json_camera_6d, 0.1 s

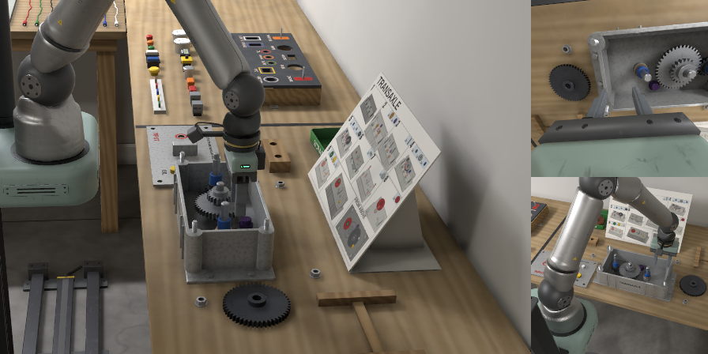R -52 49 1701, -6 89 46, -17 -46 87, 45. Camera 957, 6 -89 -46
{"arm": {"position": [-0.052, 0.049, 1.701], "rotation": [-0.984, 0.028, -0.177, -0.170, -0.462, 0.871], "gripper": 0.045}}

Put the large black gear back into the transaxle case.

{"arm": {"position": [-0.040, 0.082, 1.664], "rotation": [-0.984, 0.031, -0.176, -0.170, -0.457, 0.873], "gripper": 0.045}}
